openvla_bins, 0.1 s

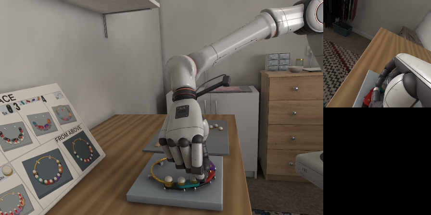R 104 168 573, 25 96 15, -30 23 -93, 2, tips 25 49 154, 26 81 157, 9 64 89, -15 61 79, -31 59 72. Base. Camera 334, -6 -97 -22

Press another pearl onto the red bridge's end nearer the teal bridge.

128 128 128 128 128 128 6 128 128 128 128 129 127 128 128 128 128 128 128 128 128 128 128 128 128
